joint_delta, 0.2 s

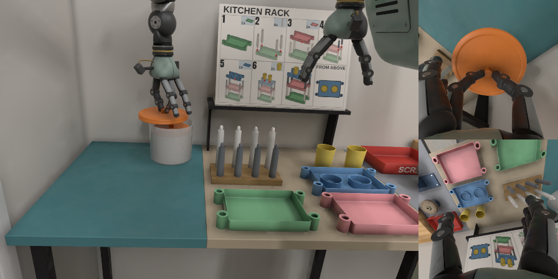R joints 127 -3 -115 108 -53 27 112, 404 75 313, 0 0 -100, 0 100 0, 126, tips 0 -75 145, 23 74 147, 0 74 147, -23 74 147. L joints 93 70 -106 83 -77 4 -24, 492 521 178, -2 -3 -100, 61 79 -4, 11, tips 0 15 145, 23 -86 141, 0 -13 147, -23 -86 141. Torso joints 892. Base. Camera -333 287 400, 93 10 -35, 13 -99 5

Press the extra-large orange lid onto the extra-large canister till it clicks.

R501500501501500500501500 L501448478453521516507490t500495499i500500500m500507498r500500500 B500500500
